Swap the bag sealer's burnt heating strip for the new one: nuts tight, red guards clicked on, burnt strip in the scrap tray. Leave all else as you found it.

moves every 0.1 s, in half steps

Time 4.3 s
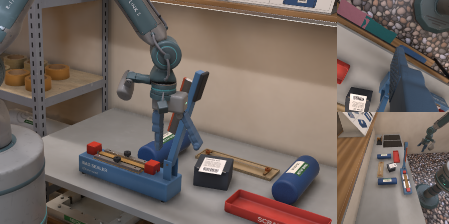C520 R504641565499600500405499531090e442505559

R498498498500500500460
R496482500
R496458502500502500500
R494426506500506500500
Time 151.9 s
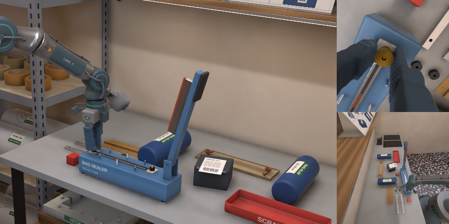C520 R447694677500600500524501597023e380582629

R488496501500386500500
R488496497500384502500
R488496495500384502500
R488496493500384502500
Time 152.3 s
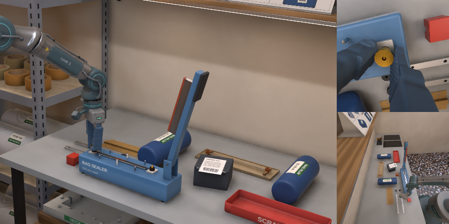C520 R444694677500600500444500583023e379581628

R491496491500384500500
R493496489500386500500
R495496490500386500500
R497496488500384500500
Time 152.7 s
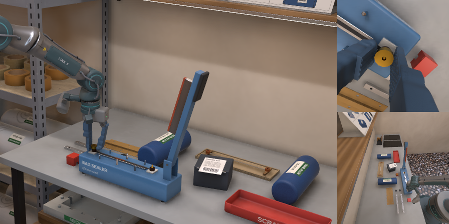C520 R443694675499600500401499513023e378580627

R499496488498384500500
R501496488498386500500
R503496488498386500500
R505496490500384500500
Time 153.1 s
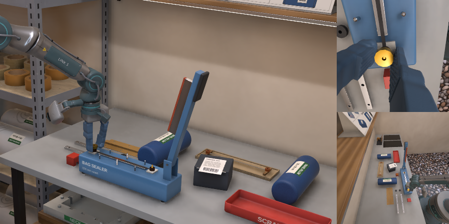C520 R443694673499600500425499434023e377580626

R507496490500384500500
R509496493500386498500
R510496495500386498500
R510496497500392498500
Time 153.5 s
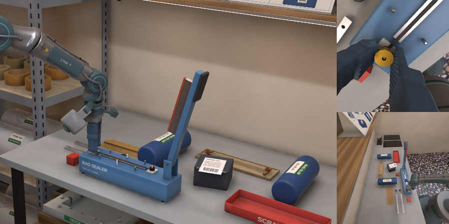C520 R446694672498600500499500400023e379580626

R506496498500432498500
R502496500500474498500
hold
hold
R498496500500502498510
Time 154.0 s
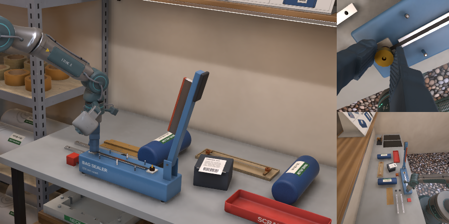C520 R446694672498600500520500402023e379580626

R498496500500502498509
hold
R498496500500500500500
R496496500500508500500
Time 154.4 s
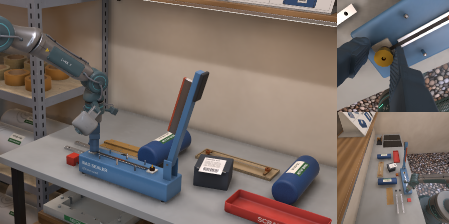C520 R446694672499600500519500402032e379580626

R492498497500550500500
R486498495500594500500
R482498497500616500500
R482496503500620500500
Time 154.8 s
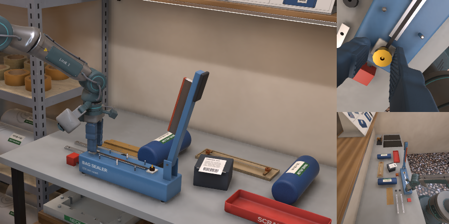C520 R444694671499600500464499407032e378580625

R485496509500622500500
R489498511500622500500
R491498511500620500500
R493498514500620500500
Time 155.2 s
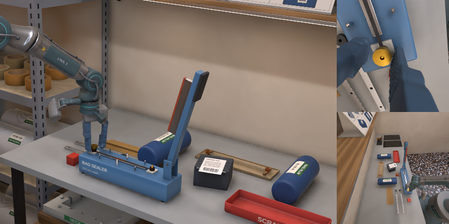C520 R442694673499600499405499469032e377579626

R497498516502622500500
R501498514502622500500
R505496512502620500500
R507496511500620500500
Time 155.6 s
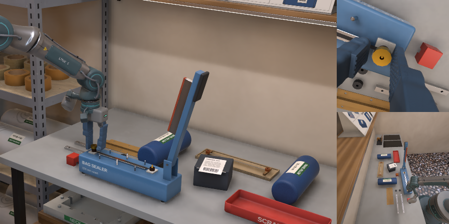C520 R443694677499600500416499554032e378580628

R511498509500620498500
R512498507500620498500
R512498503500620498500
R514496499500622498500
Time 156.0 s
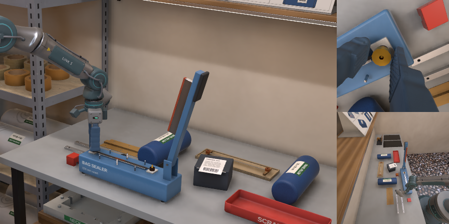C520 R445694678499600499489501599032e380582629

R514496495500622498500
R513498493500620498500
R509498491500620500500
R507498488500620500500
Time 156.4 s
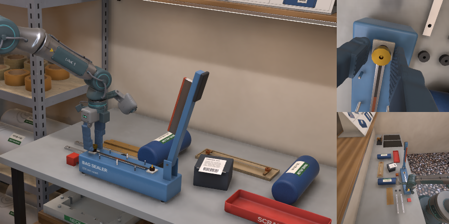C520 R449694677499600500570501571032e382582629

R505496484500620498500
R503496482498620498500
R499496482498620500500
R495498486500616500500
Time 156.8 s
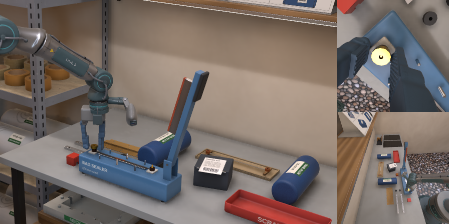C520 R450694674499600500600501491032e382582628

R491498489500592498500
R488498493498562500468
R492496497498532500500
R496496500500510500500
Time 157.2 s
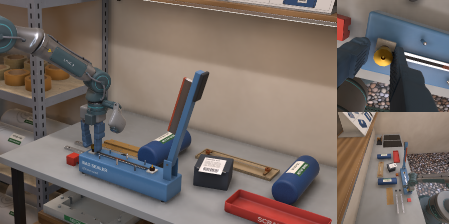C520 R448694673499600499583500444031e381581627

R498496500
hold
hold
R500496500500492500500
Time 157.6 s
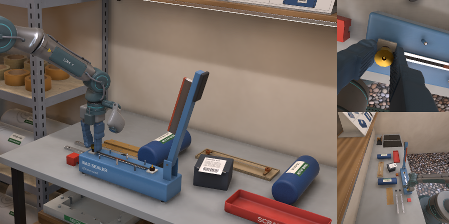C520 R448694673499600500583500444023e380581627

R502496504500452500500
R501496508500410500500
R501496510500388500500
R499496510502384500500
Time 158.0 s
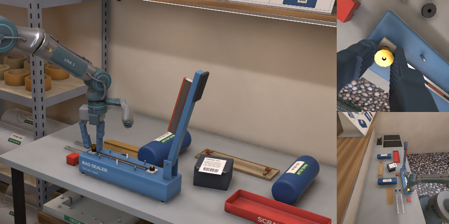C520 R449694674499600499600500495023e381582628

R497496510502384500500
R493496510502386502500
R491496509502386502500
R489496507500386500500
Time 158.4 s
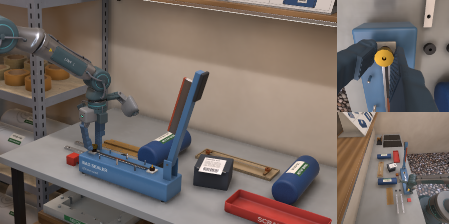C520 R448694677499600500570501571023e381582629

R488496505500384500500
R488496503500384502500
R488496501500384502500
R486496497500386502500
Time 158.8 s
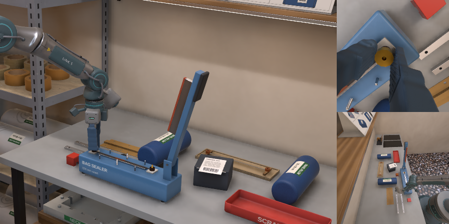C520 R446694678500600500493500600023e380581629

R488496495500386500500
R488496493500384500500
R491496491500384502500
R491496489500384502500
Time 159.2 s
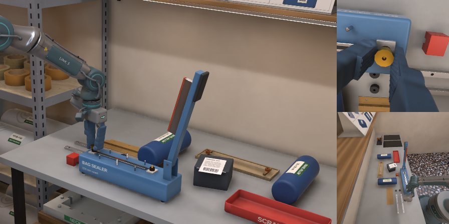C520 R444694676500600500421500561023e378580628

R495496488500386500500
R497496488500386500500
R499496488498384500500
R501496488498384500500
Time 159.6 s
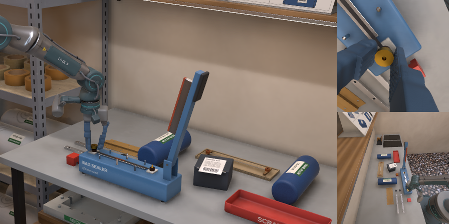C520 R443694674499600501402499481023e377580626

R503496488498384500500
R505496490498384498500
R507496490498386498500
R509496493500386498500
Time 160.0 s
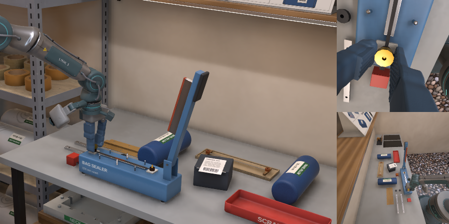C520 R444694672499600500449499414023e378580626

R510496495500384500500
R510496497500392498500
R506496498500432498500
hold
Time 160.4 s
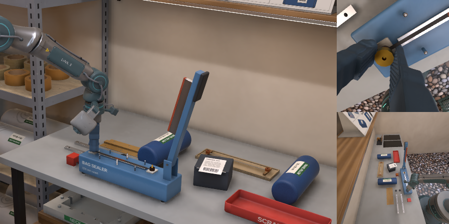C520 R446694672498600500518500402023e379580626

R500496500500496498500
hold
hold
R498496500500502500510
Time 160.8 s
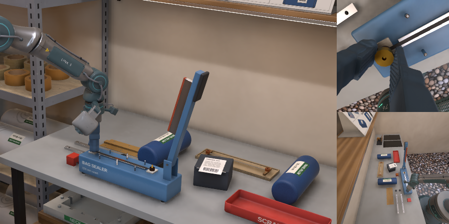C520 R446694672499600500520500402023e379580626

R498496500500502500509
hold
hold
R496498500500508498500
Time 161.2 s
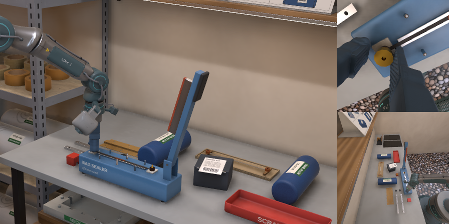C520 R446693672499600500519500402032e379580626

R492498497500548498500
R486498495500594500500
R482496497500618500500
R482496503500622500500
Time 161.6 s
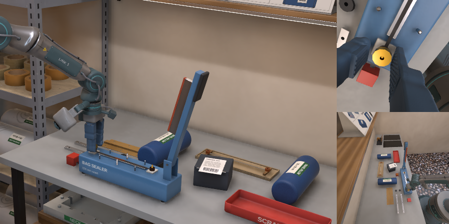C520 R444693671500600499454499411032e378580625

R485498509500622500500
R489498511500620500500
R491498513502620500500
R493498514502620500500
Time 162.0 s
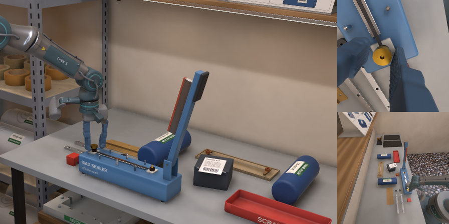C520 R442693674500600500402500480032e377579626

R497498514502622500500
R501498514500622500500
R505496512500620500500
R507496511502620500500
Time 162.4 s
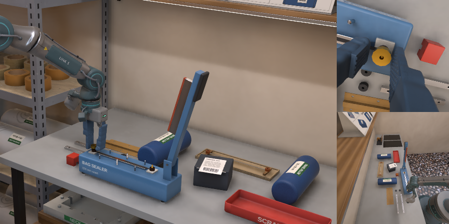C520 R443693677499600499423500563032e378580628

R511496509502620498500
R512498507500620498500
R514498503500620500500
R514498499500622498500
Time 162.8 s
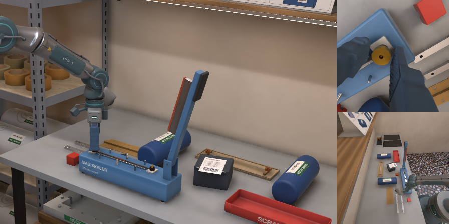C520 R446693678499600500500500600032e380582629

R512496495500622498500
R511498493500620498500
R511498489500620498500
R509498487500620500500
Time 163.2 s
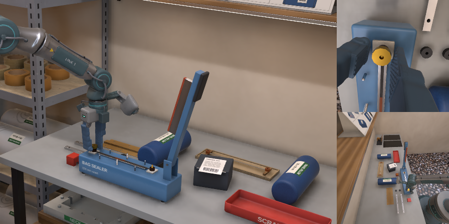C520 R449694677499600500578501563032e382582629

R505496486500620500500
R501496484498620500500
R497496484498620498500
R495498484498616498500
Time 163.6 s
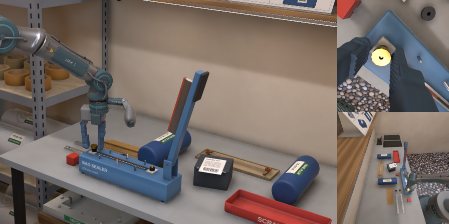C520 R450693674499600500598501480032e382582628

R493498489500592500500
R490498495500562500468
R492496497500532500500
hold
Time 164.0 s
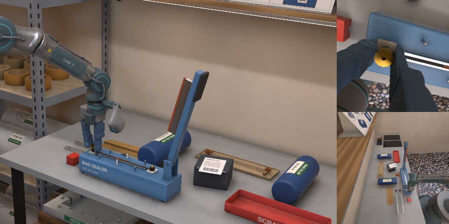C520 R448694673499600500583501444024e380581627

hold
R500496498500490500500
R502496502500450500500
R501496508500406500500
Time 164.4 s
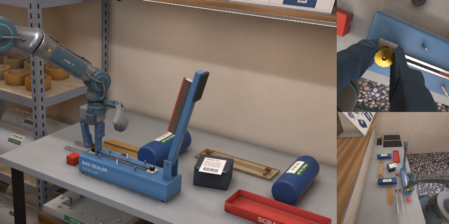C520 R448694673499600500593501464023e381581627

R501496510500384500500
R499496512500380500500
R495496510502380500500
R493496510502380500500
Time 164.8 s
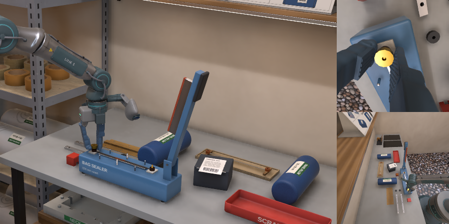C520 R448694676500600499587501549023e381582628

R491496507502382500500
R489496507500382500500
R488496505500380502500
R488496503500380502500
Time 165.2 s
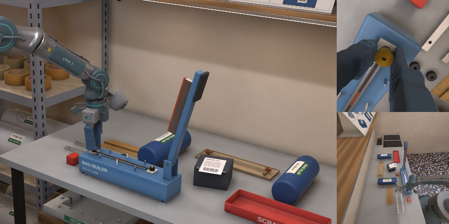C520 R446694677500600499518501598023e380582629

R488496499500382502500
R488496497500382500500
R488496495500380500500
R488496493500380502500
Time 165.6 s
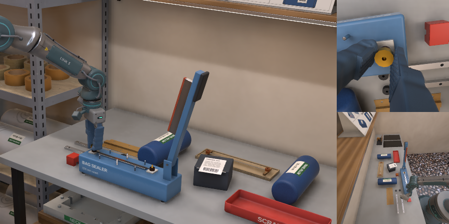C520 R444694677500600500437500577023e378581628

R491496491500382502500
R493496489500382500500
R495496488500382500500
R497494488498380500500
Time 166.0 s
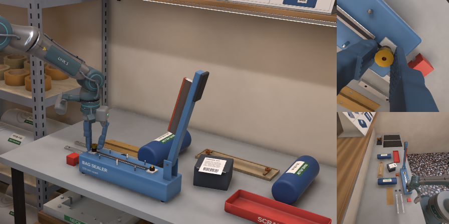C520 R443693675499600500400499502023e377580627

R499494488498380500500
R501494488500382500500
R505496488500382500500
R507496490498390500500
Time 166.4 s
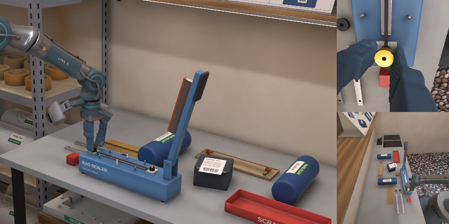C520 R444693673499600501434500425023e377579626

R503496492498430500500
R500496496500474500500
R498496498500496498500
hold
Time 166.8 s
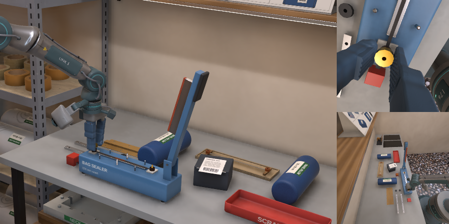C520 R444693672499600500452500413023e377580626

R498498500500500500500
hold
hold
R496484498
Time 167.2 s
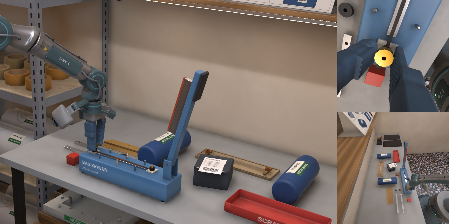C520 R444693672499600500451499413023e378580626

R494474500500504500500
R481474511500526500500
R466482526500554500500
R449490538500582500500
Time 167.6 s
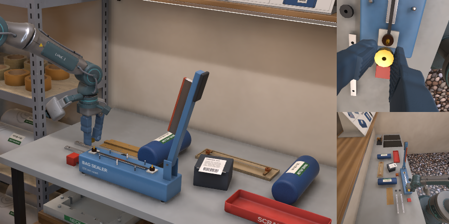C520 R440688676499600500430499429023e374578625

R436500548500600500500
R430512551500608500500
R432522551502610500500
R441538544502608500500
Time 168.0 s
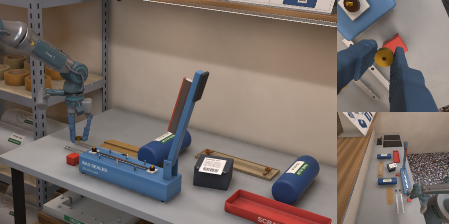C520 R426692686500600499400500500023e370578628

R453550535502602500500
R470552520502584500500
R485544509502562500500
R494532500502534500500
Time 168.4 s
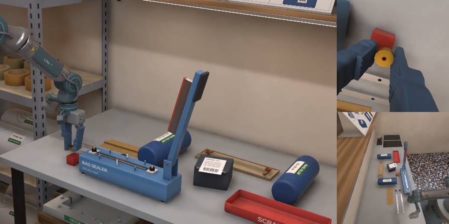C520 R421703690499600499415500552023e371580634

R498522500
R498516500
R498514498
R498508498
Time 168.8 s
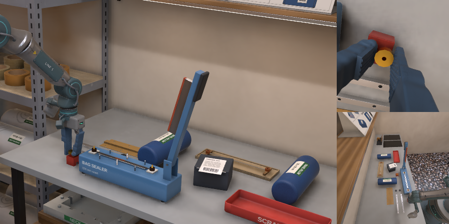C520 R421707690499600499416500554023e373581635

hold
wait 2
R498498500500502500510
R498498500500502500503
hold
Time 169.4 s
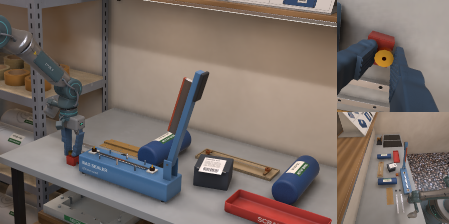C520 R421707690499600499416500554023e373581636

R498496498
hold
hold
hold
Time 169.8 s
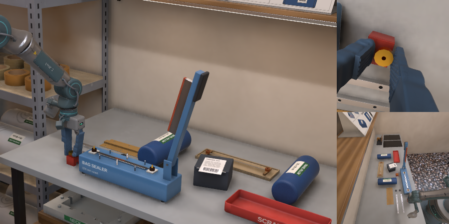C520 R421707690499600499416500554026e373581636

hold
hold
R496480500500500498506
R496462502502504498496
R498456502510522499500
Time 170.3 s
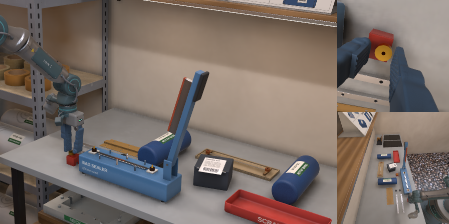C520 R421702690500600501417500556025e371580634

R502462500518546497500
R508462499528570500500
R514456497536584503500
R523456492542590507500
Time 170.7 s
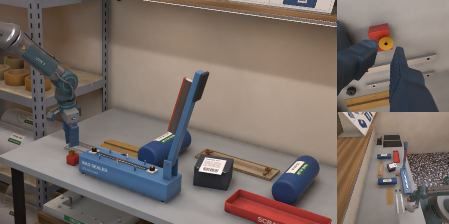C520 R423694690504598521457483589022e366576625

R529462488543590513500
R533468484543588521500
R537474483544586525500
R539478481546582529500
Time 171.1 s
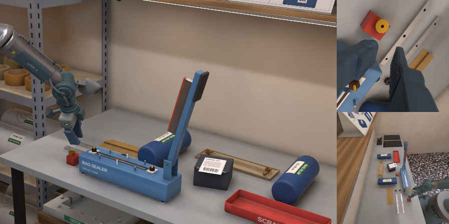C520 R431688687511588546523453585022e362573615

R540482479548580536500
R542484479551576542500
R541486481553574546500
R542488479552568552500
